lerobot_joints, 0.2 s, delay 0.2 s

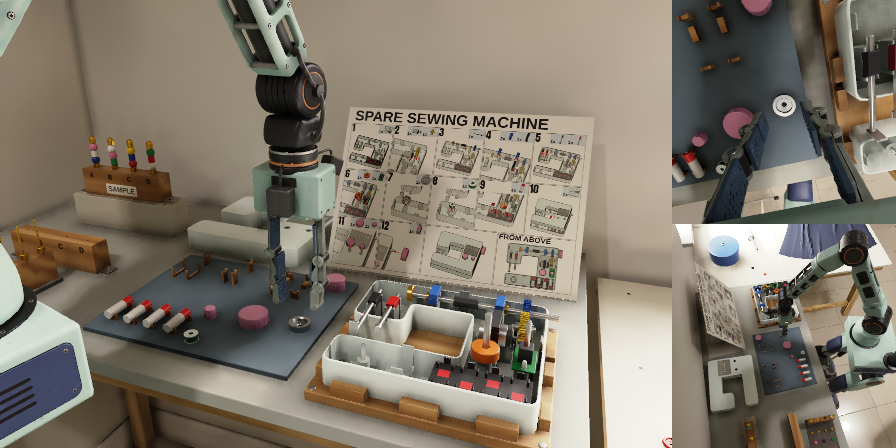R joints 27 29 18 122 -16 32 -12, 420 -77 70, -2 1 -100, 26 -97 -1, 44. Torso joints 360. Base. Camera -104 -544 449, 74 56 -37, 60 -80 -2
{"j1.pos": 26.7, "j2.pos": 29.1, "j3.pos": 17.8, "j4.pos": 122.2, "j5.pos": -16.1, "j6.pos": 31.9, "j7.pos": -11.9, "grip.pos": 32, "t1.pos": 359.9, "forward.pos": 0.0, "left.pos": 0.0, "turn_left.pos": 0.0}

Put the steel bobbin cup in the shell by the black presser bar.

{"j1.pos": 25.2, "j2.pos": 32.3, "j3.pos": 16.1, "j4.pos": 122.3, "j5.pos": -17.7, "j6.pos": 28.5, "j7.pos": -10.6, "grip.pos": 32, "t1.pos": 359.9, "forward.pos": 0.0, "left.pos": 0.0, "turn_left.pos": 0.0}
